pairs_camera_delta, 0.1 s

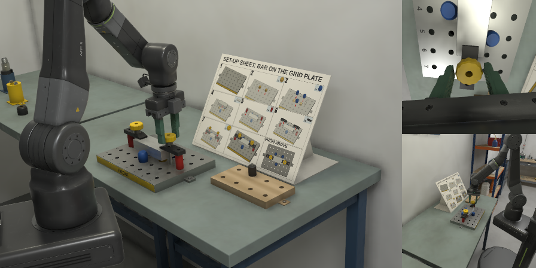R -90 6 1564, 7 93 37, 64 -32 70, 46. Camera 1547, -7 -93 -37

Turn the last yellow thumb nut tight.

position x=+0 y=-1 z=+0 rotation rx=-1.9 ry=-23.9 rz=-10.0
